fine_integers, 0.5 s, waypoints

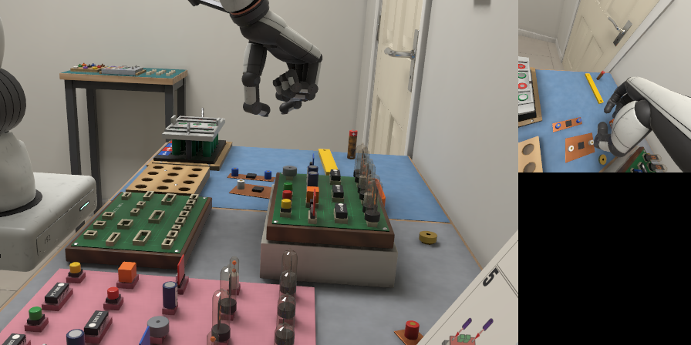R 557 110 134, 0 0 -100, 74 68 0, 13, tips 24 43 155, 25 91 156, 9 62 105, -14 57 94, -30 55 85. Base. Camera 609 -862 338, -8 95 -31, 100 9 4
55725,10989,13390,12634,28760,14,1253,2444,4263,15479,2486,9072,15622,887,6219,10515,-1374,5737,9407,-3033,5548,8498,0,0,0

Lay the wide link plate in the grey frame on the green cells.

57134,6600,6390,4353,31100,-31,1235,2436,4256,15480,2464,9066,15597,879,6187,10441,-1383,5720,9313,-3002,5548,8517,-19,19,-1
